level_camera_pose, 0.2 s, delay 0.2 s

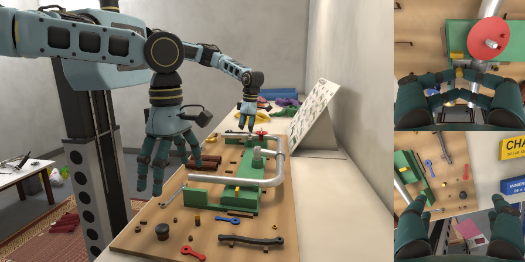R -59 199 438, -1 100 0, -54 0 -84, 112, tips 19 -66 131, 19 66 131, -19 66 131, -19 -66 131. L 190 288 992, -12 99 4, -32 0 -95, 5, tips 19 11 108, 19 -11 108, -19 -5 107, -19 6 107. Base. Camera 364, -2 26 96, 100 6 0
R485550359499600500446500416112t500500500i500500500m500500500r500500500 L548572498488599504468500405005t500500500i500500500m500500500r500500500 B500500500

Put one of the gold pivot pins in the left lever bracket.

L548573498488599504468500405000t500494496i500509494m500507495r500493495
